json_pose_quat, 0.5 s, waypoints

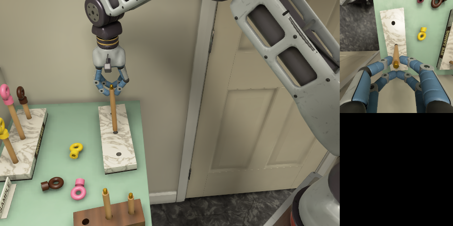R 904 84 206, 0 0 -100, 57 82 0, 11, tips 18 -13 146, 18 13 146, -18 6 143, -18 -6 143. Base. Camera 261 481 758, 52 -54 -66, -68 -73 6
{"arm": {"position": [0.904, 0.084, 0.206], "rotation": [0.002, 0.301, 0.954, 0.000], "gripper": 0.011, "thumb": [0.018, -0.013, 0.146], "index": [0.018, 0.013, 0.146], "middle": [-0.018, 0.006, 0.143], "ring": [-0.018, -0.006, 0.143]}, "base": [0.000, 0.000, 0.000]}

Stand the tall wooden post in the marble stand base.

{"arm": {"position": [0.904, 0.083, 0.193], "gripper": 0.000, "thumb": [0.018, -0.003, 0.142], "index": [0.018, -0.002, 0.139], "middle": [-0.018, -0.001, 0.139], "ring": [-0.018, 0.001, 0.139]}}
